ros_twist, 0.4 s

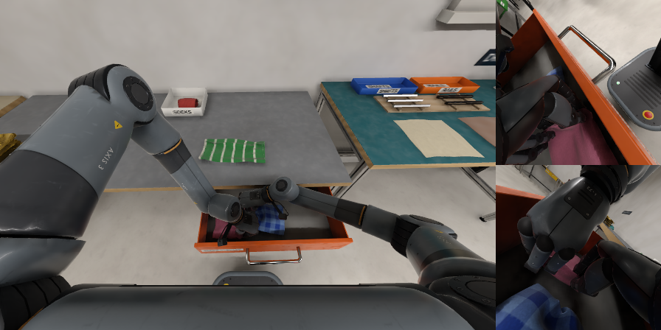R 401 20 699, 0 29 -96, -1 96 29, 1, tips 17 34 124, 24 51 125, 6 52 125, -13 48 121. L 312 18 695, 1 28 -96, -1 96 28, 0, tips 14 -36 125, 24 -52 125, 6 -53 125, -13 -49 122. Base. Head 0 52. Camera 125 -1 1368, 62 0 -79, 0 -100 0

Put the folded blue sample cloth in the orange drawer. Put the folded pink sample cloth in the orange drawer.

right_twist: {linear: {x: 0.001, y: -0.015, z: -0.013}, angular: {x: 0.05, y: 0.00, z: 0.00}}
right_gripper: {position: 0.000}
right_thumb: {thumb_x: 0.000, thumb_y: 0.000, thumb_z: 0.000}
right_index: {index_x: 0.000, index_y: 0.000, index_z: 0.000}
right_middle: {middle_x: 0.000, middle_y: 0.000, middle_z: 0.000}
right_ring: {ring_x: 0.000, ring_y: 0.000, ring_z: 0.000}
left_twist: {linear: {x: 0.000, y: -0.015, z: -0.012}, angular: {x: 0.05, y: 0.00, z: 0.00}}
left_gripper: {position: 0.000}
left_thumb: {thumb_x: 0.000, thumb_y: 0.000, thumb_z: 0.000}
left_index: {index_x: 0.000, index_y: 0.000, index_z: 0.000}
left_middle: {middle_x: 0.000, middle_y: 0.000, middle_z: 0.000}
left_ring: {ring_x: 0.000, ring_y: 0.000, ring_z: 0.000}
cmd_vel: {linear: {x: 0.000, y: 0.000}, angular: {z: 0.000}}
head: {pan: 0.00, tilt: 0.00}
